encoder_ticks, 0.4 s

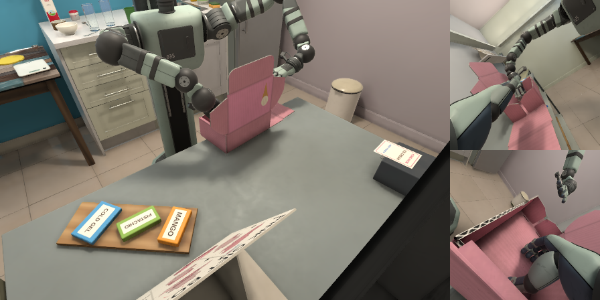R joints 106 14 58 77 25 -37 -109, 518 21 835, 6 3 -100, -18 98 1, 50, tips 13 8 104, 18 69 106, 3 71 105, -10 71 103. L joints 145 56 -12 103 -36 -54 -78, 399 267 896, -11 -51 -85, -35 82 -45, 25, tips 46 -87 63, 23 -121 82, 4 -129 85, -15 -121 82. Torso joints 641. Base. Camera 1153 -325 1379, -68 35 -65, 47 88 -3
3251,2210,2703,2926,2336,1632,813,50,13,8,104,18,69,106,3,71,105,-10,71,103,3698,2688,1915,3223,1635,1428,1159,25,46,-87,63,23,-121,82,4,-129,85,-15,-121,82,641,0,0,2048

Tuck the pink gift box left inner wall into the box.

3235,2203,2695,2915,2334,1640,808,51,12,10,105,16,78,105,4,71,105,-10,71,103,3826,2584,1586,3357,1593,1571,998,24,46,-87,62,23,-121,82,4,-129,86,-15,-121,82,640,0,0,2048
